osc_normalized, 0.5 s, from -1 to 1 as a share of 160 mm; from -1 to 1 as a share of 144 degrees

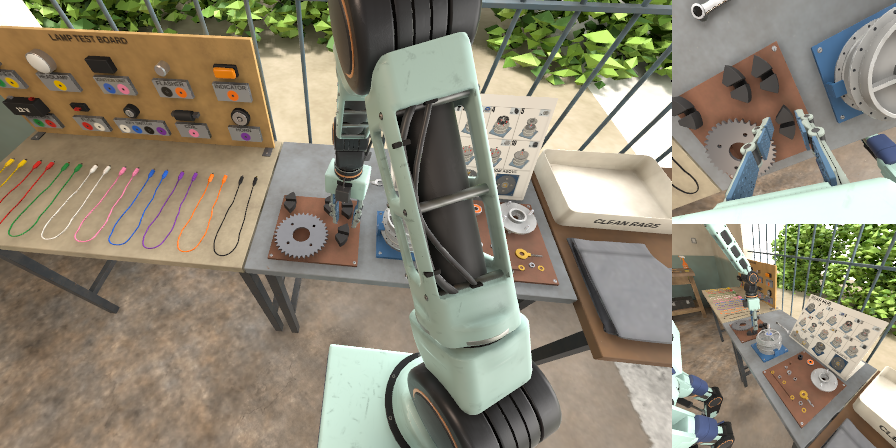R 462 168 67, 0 1 -100, -18 -98 -1, 41. Base. Camera -8 143 710, 57 6 -82, 11 -99 0

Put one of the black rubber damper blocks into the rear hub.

[0.008, 0.015, -0.165, 0.000, 0.000, 0.000, 0.40, 0.000, 0.000, 0.000]
